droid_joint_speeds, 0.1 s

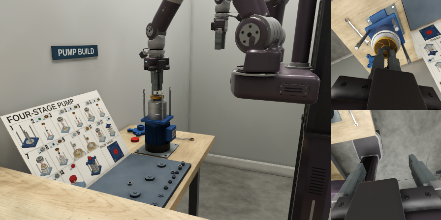R joints 25 -3 -2 133 0 52 -29, 287 -295 1155, 1 0 -100, 6 -100 0, 94. L joints -19 25 30 85 0 41 165, 455 53 995, -1 0 -100, 55 84 -1, 12. Torso joints 775. Base. Camera -24 996 1180, 41 -88 -26, -91 -42 0

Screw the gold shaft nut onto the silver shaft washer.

[-0.01, 0.01, 0.00, -0.01, 0.00, 0.00, 0.01, 0.00, 0.00, 0.08, 0.03, -0.03, 0.00, -0.08, 0.00, 0.92, 0.000, 0.000, 0.000, 0.00]
